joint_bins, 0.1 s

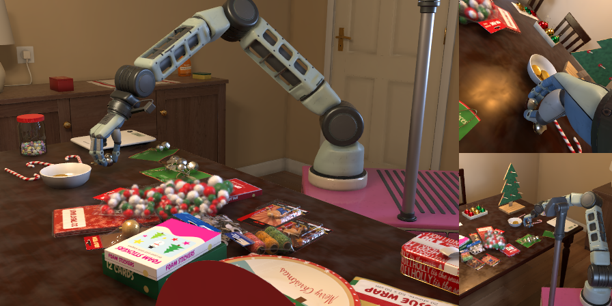R joints -1 43 48 90 -38 26 6, 882 365 34, 0 0 -100, 59 81 0, 20, tips 12 21 104, 21 54 106, 6 53 105, -8 34 49, -18 34 44. Camera 441 1573 387, 10 -96 -26, -99 -11 1

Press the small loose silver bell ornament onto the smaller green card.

123 118 116 134 129 125 146 15 129 129 128 128 128 128 128 128 128 128 128 128 128 128 128
